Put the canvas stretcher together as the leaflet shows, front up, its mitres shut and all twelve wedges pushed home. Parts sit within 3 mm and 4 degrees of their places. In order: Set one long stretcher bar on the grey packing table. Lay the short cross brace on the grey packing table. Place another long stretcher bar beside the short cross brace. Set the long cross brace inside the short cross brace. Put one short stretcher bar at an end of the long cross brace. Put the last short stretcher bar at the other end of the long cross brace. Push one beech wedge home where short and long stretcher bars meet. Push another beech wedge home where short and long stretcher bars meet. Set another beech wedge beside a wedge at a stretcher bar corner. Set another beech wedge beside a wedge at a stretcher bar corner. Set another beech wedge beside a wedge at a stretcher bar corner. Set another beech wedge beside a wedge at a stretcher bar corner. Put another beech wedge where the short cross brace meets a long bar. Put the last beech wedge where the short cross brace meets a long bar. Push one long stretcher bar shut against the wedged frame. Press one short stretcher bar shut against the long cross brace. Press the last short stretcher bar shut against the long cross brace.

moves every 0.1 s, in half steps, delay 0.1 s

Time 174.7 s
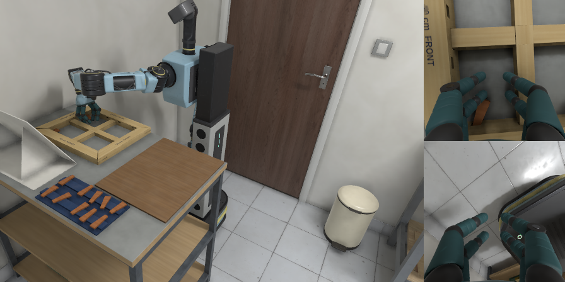C533 R492821694500600500543500410020t519482631i519518631m481518631r481482631e502692711 L362696582524595479446495416027t519521631i519478631m481480631r481527631e390627532

L502498516
L504496519
L502496518m500498500
L500496518m500496500
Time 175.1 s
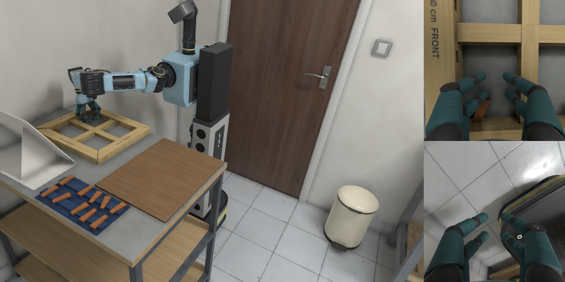C533 R492821694500600500543500410020t519482631i519518631m481518631r481482631e502692711 L362696585524595480448495415027t519521631i519478631m481482632r481527631e389626533

L498498518m500497499
L498498518m500499499
L496498516m500501500
L495498511
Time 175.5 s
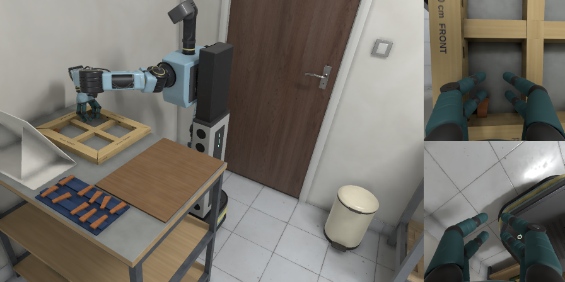C533 R492821694500600500543500410020t519482631i519518631m481518631r481482631e502692711 L361696588524595480448495415027t519521631i519478631m481479631r481527631e387625536

L495498508
hold
L502498500
L506498497
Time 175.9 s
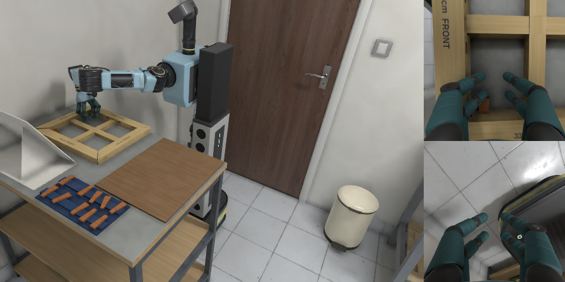C533 R492821694500600500543500410020t519482631i519518631m481518631r481482631e502692711 L360696589524595480448495415027t519521631i519478631m481480631r481527631e386625537

L509486495
L508462497
L513446505
L526446521
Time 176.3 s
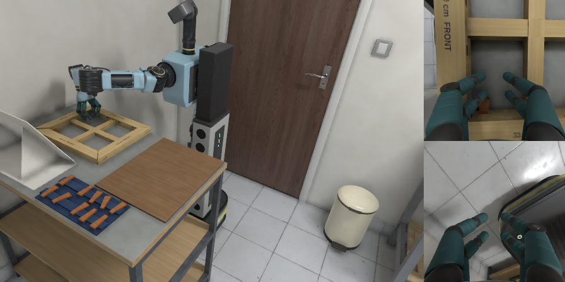C533 R492821694500600500543500410020t519482631i519518631m481518631r481482631e502692711 L361692589524595480448495415027t519521631i519478631m481480631r481527631e387625536

L529460525
L522476520
hold
hold
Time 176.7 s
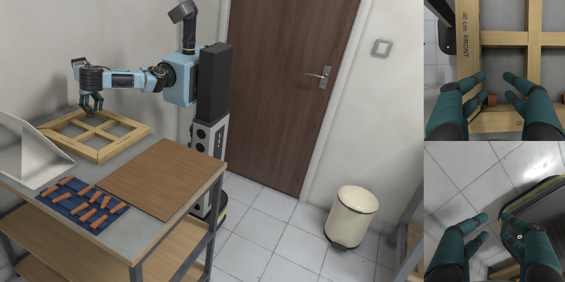C533 R492821694500600500543500410020t519482631i519518631m481518631r481482631e502692711 L365686592524595480448495415027t519521631i519478631m481480631r481527631e387623536

hold
hold
L495502489
L486506480500498500500
L483514476
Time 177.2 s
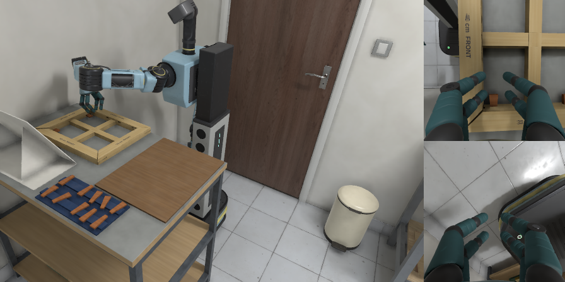C533 R492821694500600500543500410020t519482631i519518631m481518631r481482631e502692711 L365686592524595480448495415027t519521631i519478631m481480631r481527631e387623536

L482522478
L489532487
L495540493
L500540498e498506502
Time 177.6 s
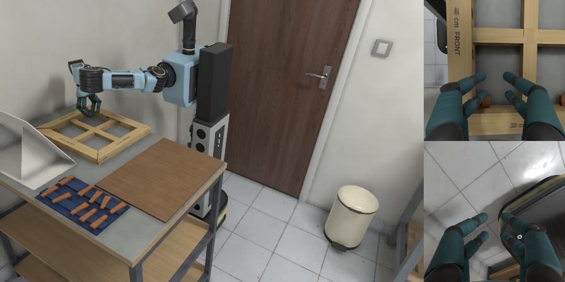C533 R492821694500600500543500410020t519482631i519518631m481518631r481482631e502692711 L362690589525595480449495414027t519521631i519478631m481480631r481527631e387625535

L500534500e498500504
L498522502
L494512503
L491504505502500500500
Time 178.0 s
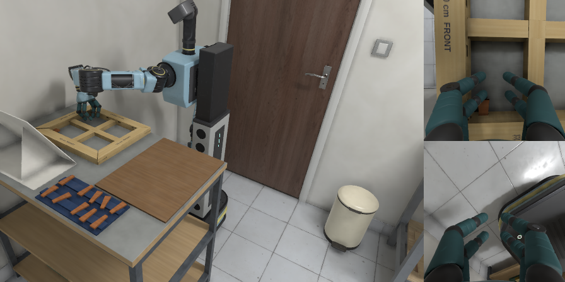C533 R492821694500600500543500410020t519482631i519518631m481518631r481482631e502692711 L361696589525595480449495414027t519521631i519478631m481480631r481527631e387625537

L491500507
hold
hold
L506498499
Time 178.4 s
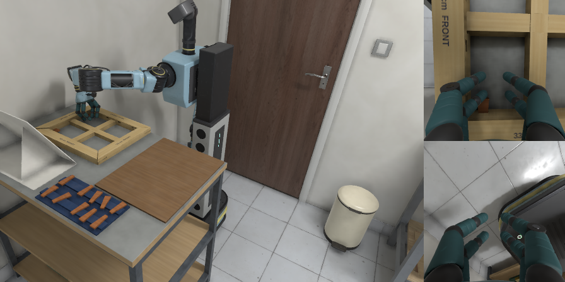C533 R492821694500600500543500410020t519482631i519518631m481518631r481482631e502692711 L360696590525595481449496414027t519521631i519478631m481480631r481527631e386625538

L511494495
L511472495
L510452499
L519444514
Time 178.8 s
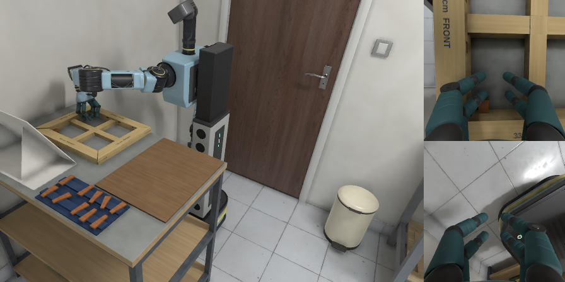C533 R492821694500600500543500410020t519482631i519518631m481518631r481482631e502692711 L361694589524595481449496414027t519521631i519478631m481480631r481527631e387625536

L529450527
L527468527
hold
hold
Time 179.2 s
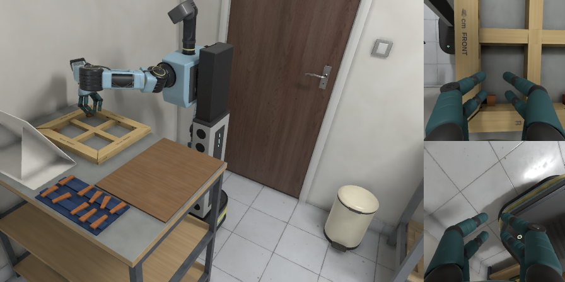C533 R492821694500600500543500410020t519482631i519518631m481518631r481482631e502692711 L364687592524595481449496414027t519521631i519478631m481480631r481527631e387623536

L504498500
hold
hold
L502482500
L502470500
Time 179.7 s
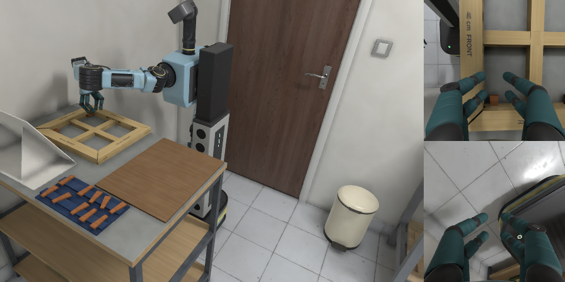C533 R492821694500600500543500410020t519482631i519518631m481518631r481482631e502692711 L365686593525595481449496414027t519521631i519478631m481480631r481527631e387623537

L502470500
hold
hold
hold
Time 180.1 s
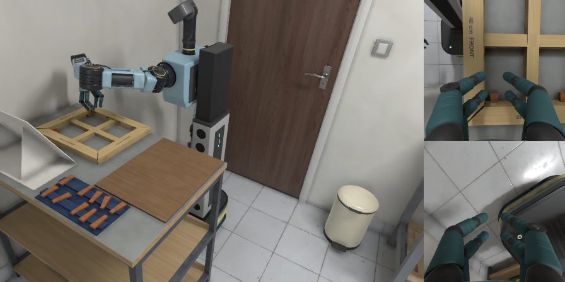C533 R492821694500600500543500410020t519482631i519518631m481518631r481482631e502692711 L365682593524595481449496414027t519521631i519478631m481480631r481527631e387622537

hold
B497500500
B488500500
B475501499
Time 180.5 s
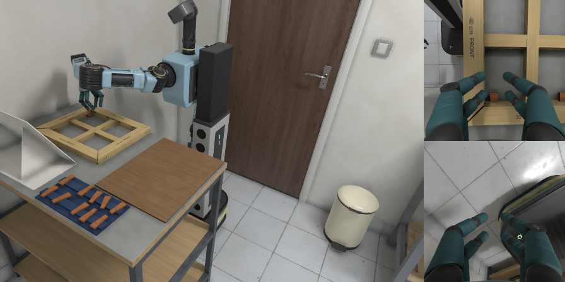C533 R494821693501600500543499410020t519482631i519518631m481518631r481482631e504692710 L366683593525595481449496414027t519521631i519478631m481480631r481527631e389622536

B462501499
B451501499
B443501499
B438502499
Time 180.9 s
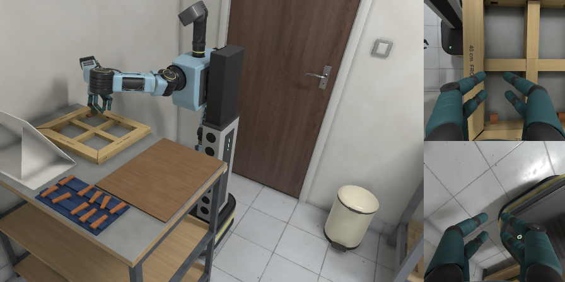C533 R511821683500600500543500410020t519482631i519518631m481518631r481482631e521692700 L383682582524595481448496414027t519521631i519478631m481480631r481527631e406622525

B436502499
B437501498
B442501498
B449501499
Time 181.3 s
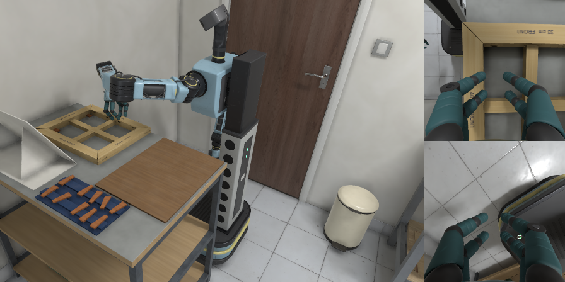C533 R534821669500600500543500410020t519482631i519518631m481518631r481482631e544692686 L406682569524595481448496415027t519521631i519478631m481480631r481527631e427622512

B458501499
B469501499
B482500500
hold
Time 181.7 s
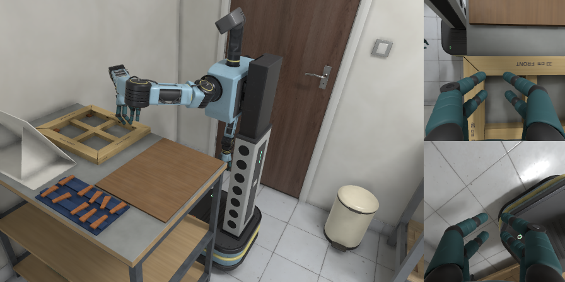C533 R546821662500600500543500410020t519482631i519518631m481518631r481482631e554692679 L417682562524595481448496415027t519521631i519478631m481480631r481527631e438622506

hold
hold
hold
hold
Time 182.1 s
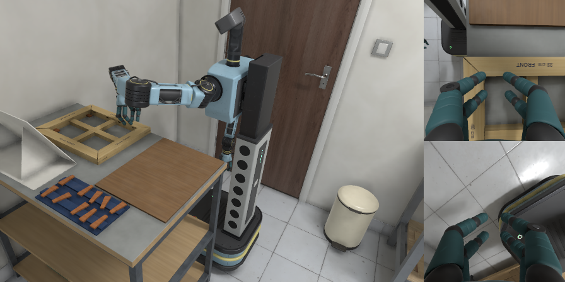C533 R546821662500600500543499410020t519482631i519518631m481518631r481482631e556692678 L417682562525595481448496415027t519521631i519478631m481480631r481527631e439622505

L503494454500514500500m500498500r500495500
L500492409500526500500
L500492373500536500500
L501494359500540500500
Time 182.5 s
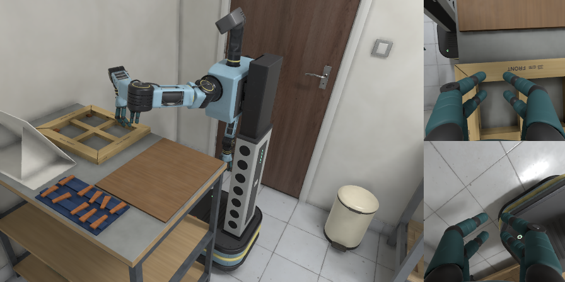C533 R546821662500600500543500410020t519482631i519518631m481518631r481482631e556692678 L417681551522595479439496421027t519521631i519478631m481478631r481523631e444625497

L501496357500542500500
L501498357498544498500
L501500359498544498500
L501502357498544498500
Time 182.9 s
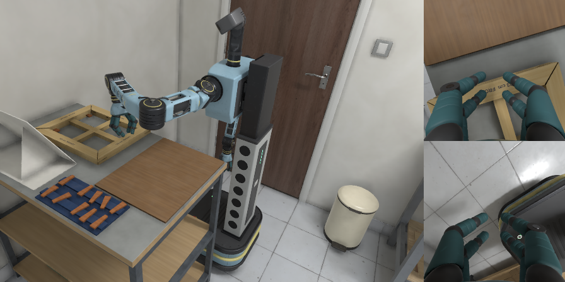C533 R546821662500600500543500410020t519482631i519518631m481518631r481482631e556692678 L417681530518595476424498435027t519521631i519478631m481478631r481522631e454632487

L501502357498542500500e588542451
L502502355496542500500e591526456
L502502355496542500500e593504460
L502500353496544500500e590486466
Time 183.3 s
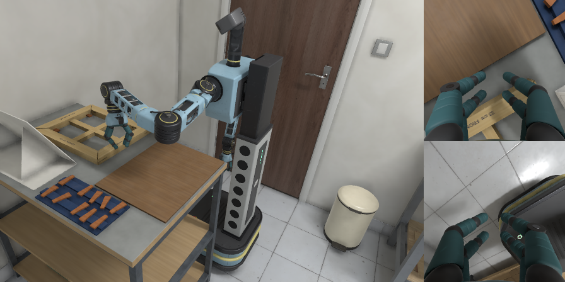C533 R546821662500600500543500410020t519482631i519518631m481518631r481482631e556692678 L416682507512596473411499455027t519521631i519478631m481478631r481522631e469640478

L502502353496544500500e588474471
L502500353496544502500e581462477
L502500355496544502500e574466484
L500500355498542502500e566476489
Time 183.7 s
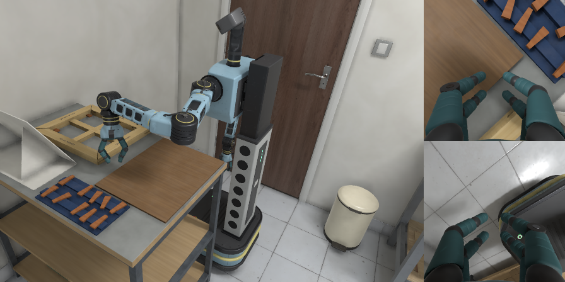C533 R546821662500600500543500410020t519482631i519518631m481518631r481482631e556692678 L416683481505595470402499481027t519521631i519478631m481478631r481522631e486636473

L500502355498542502500e555488492
L500504355498542500500e545494495
L502506355498544500500e534498498
L502506355496544502500e524500499
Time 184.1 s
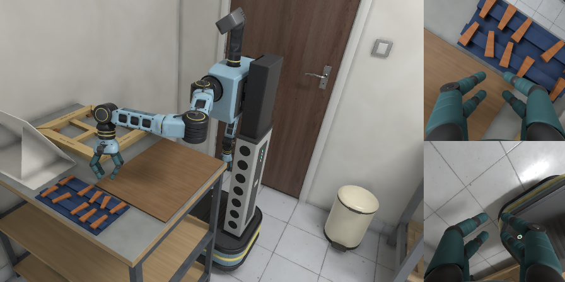C533 R546821661500600500543500410020t519482631i519518631m481518631r481482631e556692679 L416684457498596471400499505027t519521631i519478631m481478631r481522631e493634472

L502506355496544502500e514502500
L502508355496544502500e500502500
L502508355498542502500e488504501
L499510357498542502500e474506503
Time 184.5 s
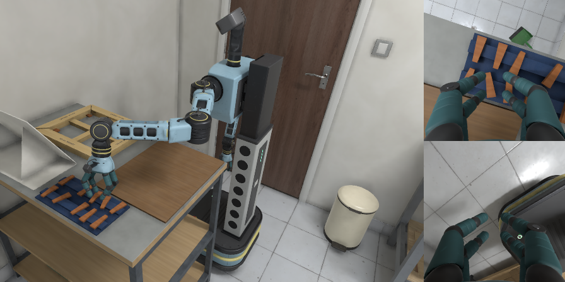C533 R546821662500600500543500410020t519482631i519518631m481518631r481482631e556692678 L416685434491596472404500529027t519521631i519478631m481478631r481522631e494634472

L499512359496542502500e457508505
L500514369496540502500e439510507
L502510408496528502500
hold
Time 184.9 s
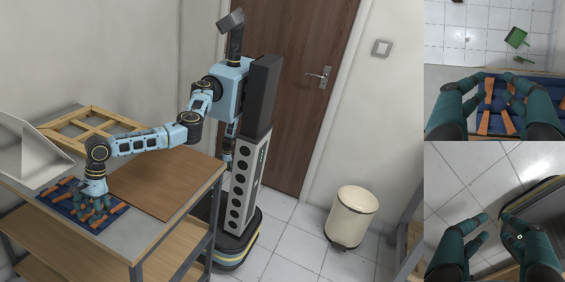C533 R546821661500600500543500410020t519482631i519518631m481518631r481482631e556692678 L416688413485596475413499549027t519521631i519478631m481478631r481522631e485636473

L502500482
hold
hold
L500498500498500500500
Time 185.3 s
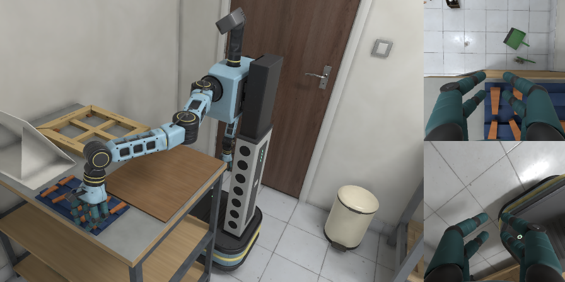C533 R546821662500600500543500410020t519482631i519518631m481518631r481482631e556692678 L416688411484595474414499551027t519521631i519478631m481478631r481522631e484636473

L498502500
L496506502498502500500
L496514502
L496524502
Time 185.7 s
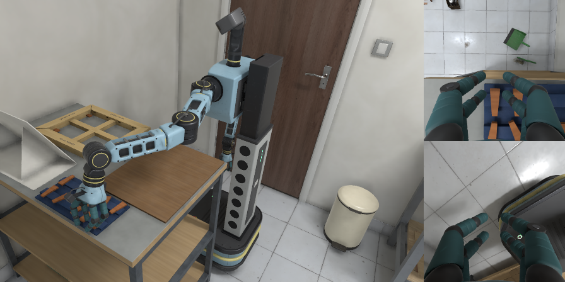C533 R546821662500600500543500410020t519482631i519518631m481518631r481482631e556692678 L415689410484595473414500551027t519521631i519478631m481478631r481522631e484636473

L498528502
L500528502
L502520502
hold
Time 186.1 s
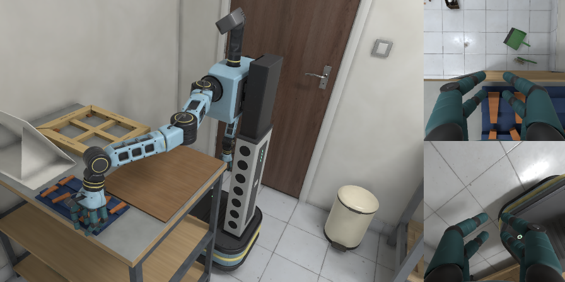C533 R546821662500600500543500410020t519482631i519518631m481518631r481482631e556692678 L414694410484595473414500551027t519521631i519478631m481478631r481522631e483637473

L502504500
hold
hold
L502498502
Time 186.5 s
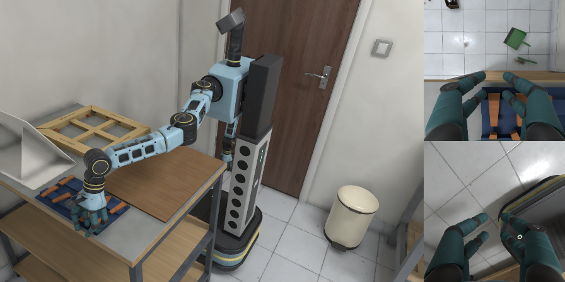C533 R546821662500600500543500410020t519482631i519518631m481518631r481482631e556692678 L415695410484595473414500551027t519521631i519478631m481478631r481522631e483637473

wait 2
Lm500508500r500492500
Lm500512499r500489500
Lm500512499r500489500
Lm500513497r500488498
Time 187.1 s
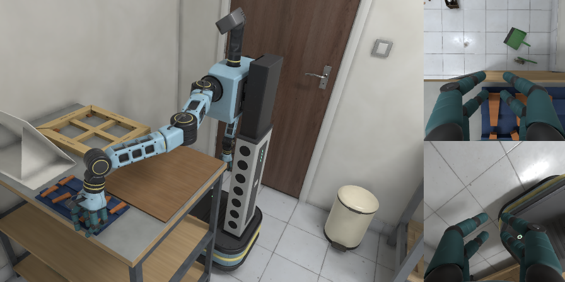C533 R546821662500600500543500410020t519482631i519518631m481518631r481482631e556692678 L415695410484595473414500551027t519521631i519478631m481483632r481517632e483637473

Lm500514496r500486497
Lr500486496
hold
hold
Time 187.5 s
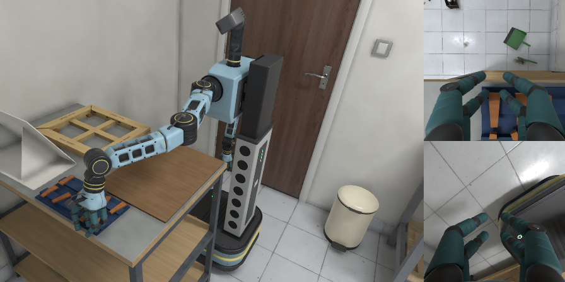C533 R546821662500600500543500410020t519482631i519518631m481518631r481482631e556692678 L415694411484595473414500551027t519521631i519478631m481484633r481517633e483637473

hold
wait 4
L500484502
L499468506500502500500
L495448524500510500500
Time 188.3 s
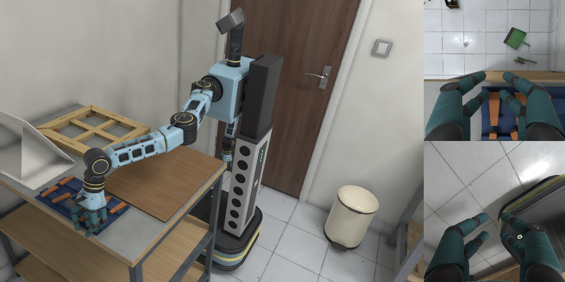C533 R546821661500600500543500410020t519482631i519518631m481518631r481482631e556692678 L414693411484595473414500552027t519521631i519478631m481484633r481517633e483637473

L491438547498520500500
L483442579498534500500
L477452604498546500500e551498495
L473462620500552502500e545504495
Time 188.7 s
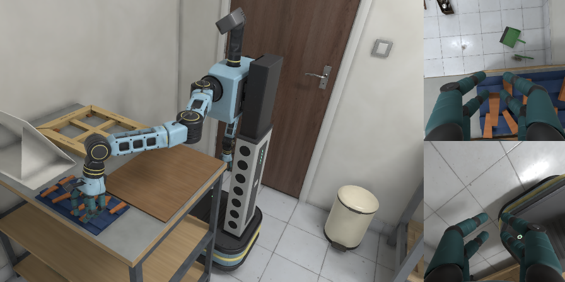C533 R546821662500600500543500410020t519482631i519518631m481518631r481482631e556692678 L412684421480595475424501564027t519521631i519478631m481484633r481517633e489634472

L470470627500556502500e537504496
L470474629502558502500e526504499
L470478631502558500500e516504500
L470482631502558502500e508504499
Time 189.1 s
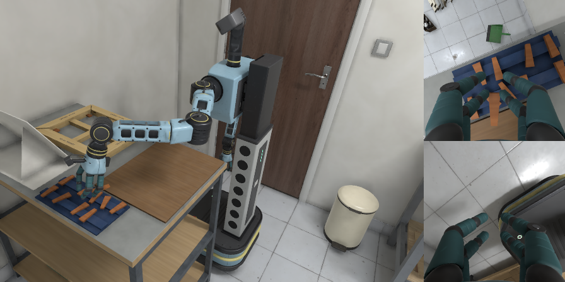C533 R546821662500600500543500410020t519482631i519518631m481518631r481482631e556692679 L407680439473594481444501583027t519521631i519478631m481484633r481517633e494635472

L470484631502558502500e502504500
L470488631502560502500e492508501
L469488633502560502500
L469492633502560502500
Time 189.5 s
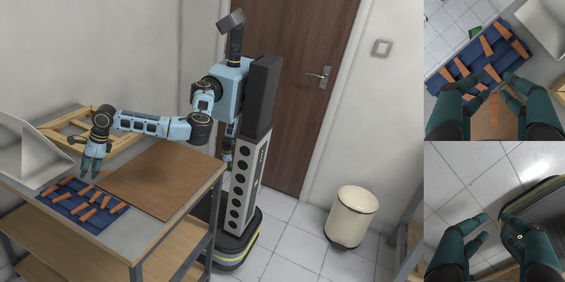C533 R546821662500600500543500410020t519482631i519518631m481518631r481482631e556692678 L401677463467594491478501597027t519521631i519478631m481484633r481517633e494636472

L467494633502560502500
L467496633502560502500
L468500631502558502500
L467502633504558502500e447504508
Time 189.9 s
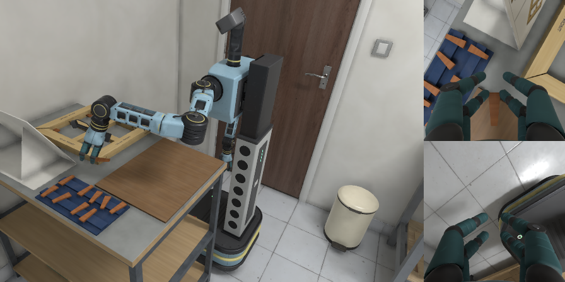C533 R546821662500600500543500410020t519482631i519518631m481518631r481482631e556692678 L396676482465594501507501600027t519521631i519478631m481484633r481517633e491635472

L467506633504558502500e445508510
L468508631504560502500
L468512631502560502500
L470514631502558502500
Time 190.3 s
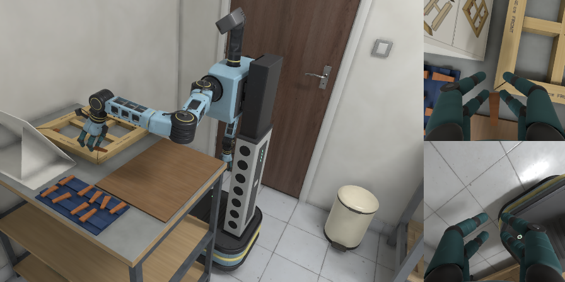C533 R546821662500600500543500410020t519482631i519518631m481518631r481482631e556692678 L389678506467593515542500591027t519521631i519478631m481484633r481517633e479636474

L470516631504558502500
L470518629504558502500
L471524622504554502500
L478548590502540502500
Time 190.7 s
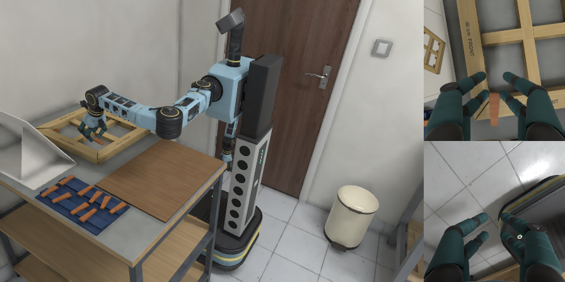C533 R546821662500600500543500410020t519482631i519518631m481518631r481482631e556692678 L384681527473593526569500572027t519521631i519478631m481484633r481517633e467634479

L488572553502524502500
L498578522
L501566506
L502540500
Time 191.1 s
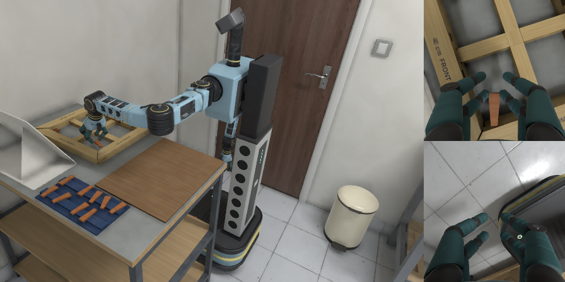C533 R546821662500600500543500410020t519482631i519518631m481518631r481482631e556692678 L382692534476593529576500565027t519521631i519478631m481484633r481517633e462634481

L502520500
hold
hold
hold
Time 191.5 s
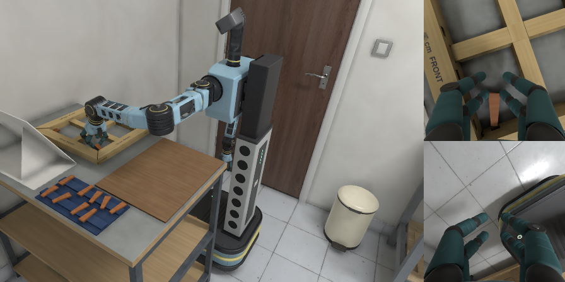C533 R546821662500600500543500410020t519482631i519518631m481518631r481482631e556692678 L382695534476592529576500565027t519521631i519478631m481484633r481517633e462635481

L504498498502500502500
L504498498504500504500
hold
L504498498
L506498497502500502500
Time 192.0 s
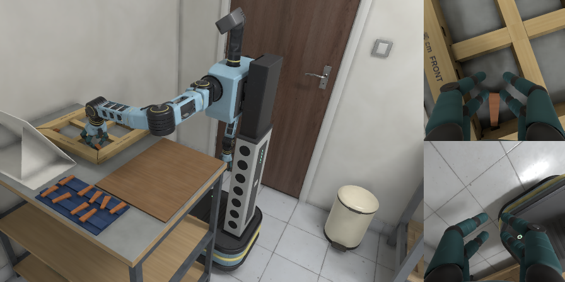C533 R546821662500600500543500410020t519482631i519518631m481518631r481482631e556692678 L382695534474592531576500565027t519521631i519478631m481484633r481517633e463635481

L511498493
L515498490
L517498490
hold
